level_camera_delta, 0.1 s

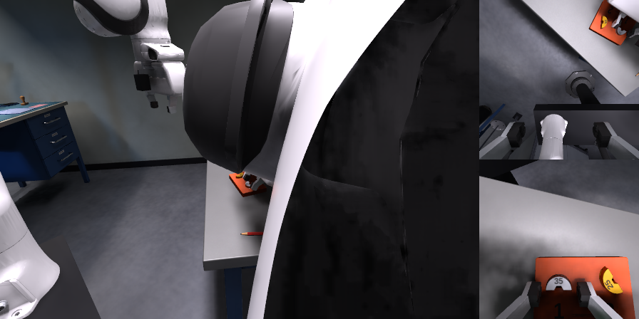R 26 337 568, -47 86 -18, -36 0 93, 41. L -208 121 601, 0 100 0, 72 0 -69, 80. Camera 366, -1 43 90, 100 2 0

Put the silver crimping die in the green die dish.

R500500500500500500460 L500500500
